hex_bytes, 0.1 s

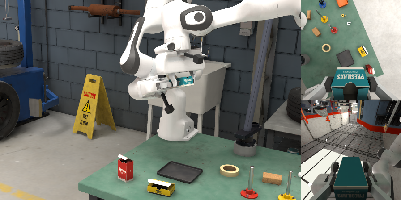R 107 347 1428, 56 -32 -76, 80 0 60, 46. L 131 332 1395, 19 95 -26, -80 0 -60, 62. Camera 1525, 1 28 96, 100 -3 0

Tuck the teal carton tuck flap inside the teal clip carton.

8008008008008008008DC80580B72B8008008003AF
